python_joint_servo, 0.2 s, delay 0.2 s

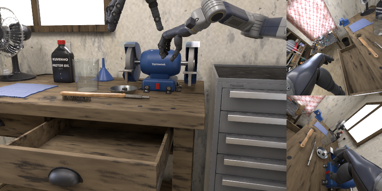R joints 59 96 -77 107 45 -86 61, 553 -312 1051, 22 -28 -94, 92 -27 30, 22, tips 15 28 124, 21 64 125, 4 66 125, -12 66 122, -28 68 109. L joints 10 110 -70 66 66 -98 67, 590 17 1154, 2 -9 -100, -97 -23 0, 96, tips 15 12 123, 21 -106 124, 4 -106 125, -13 -107 122, -28 -104 102. Torso joints 520. Camera 431 618 1134, 22 -94 -25, -97 -23 0
right.servo_j([1.024, 1.669, -1.351, 1.868, 0.792, -1.496, 1.063])
right.gripper.move(0.022)
right.move_thumb(0.015, 0.028, 0.124)
right.move_index(0.021, 0.064, 0.125)
right.move_middle(0.004, 0.066, 0.125)
right.move_ring(-0.012, 0.066, 0.122)
right.move_little(-0.028, 0.068, 0.109)
left.servo_j([0.166, 1.916, -1.229, 1.147, 1.160, -1.705, 1.169])
left.gripper.move(0.096)
left.move_thumb(0.015, 0.012, 0.123)
left.move_index(0.021, -0.106, 0.124)
left.move_middle(0.004, -0.106, 0.125)
left.move_ring(-0.013, -0.107, 0.122)
left.move_little(-0.028, -0.104, 0.102)
torso.move(0.520)

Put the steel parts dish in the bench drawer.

right.servo_j([0.934, 1.540, -1.514, 1.733, 0.482, -1.339, 1.237])
right.gripper.move(0.023)
right.move_thumb(0.015, 0.027, 0.124)
right.move_index(0.021, 0.066, 0.125)
right.move_middle(0.004, 0.065, 0.125)
left.servo_j([0.163, 1.922, -1.226, 1.139, 1.163, -1.708, 1.164])
torso.move(0.517)
